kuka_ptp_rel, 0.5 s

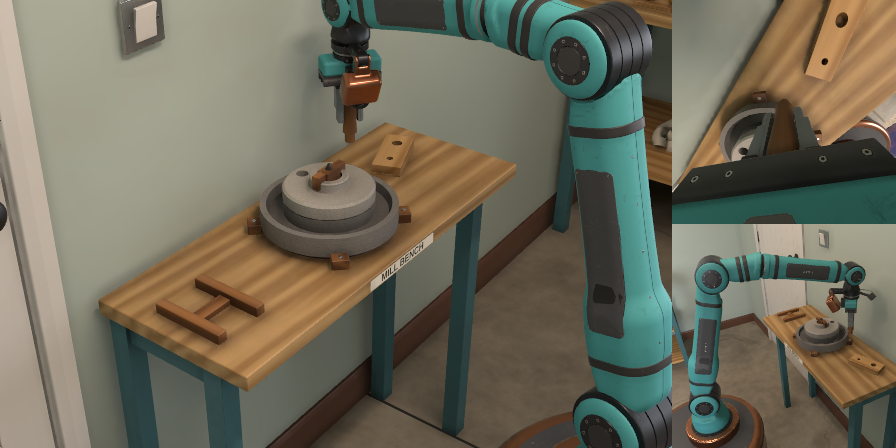R joints 22 11 92 0 77 -155, 716 -264 151, 0 -1 -100, -73 -69 0, 27. Base. Camera -128 1280 994, 42 -74 -53, -87 -49 0

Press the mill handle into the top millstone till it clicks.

PTP_REL {A1 -8.68, A2 -1.57, A3 0.32, A4 -0.09, A5 1.49, A6 -2.08}
GRIP(0.0)
